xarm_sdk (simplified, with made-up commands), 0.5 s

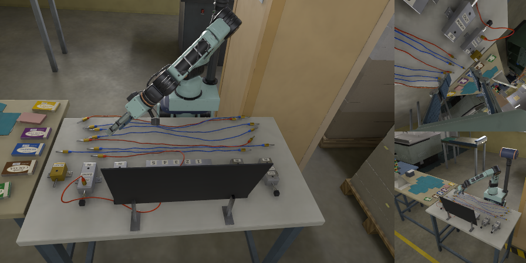R 440 -318 1115, -4 -66 -75, 85 -42 33, 58. Base. Camera 1202 -153 1809, -72 14 -68, 11 99 9
arm.set_servo_cartesian([440.2, -317.7, 1114.6, 156.4, 35.1, 49.4])
arm.set_gripper_position(356)
base.move(0.0, 0.0, 0.0)

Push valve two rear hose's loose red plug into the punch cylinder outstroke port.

arm.set_servo_cartesian([431.2, -349.5, 1050.2, 167.0, 49.0, 70.0])
base.move(0.0, 0.1, 0.0)
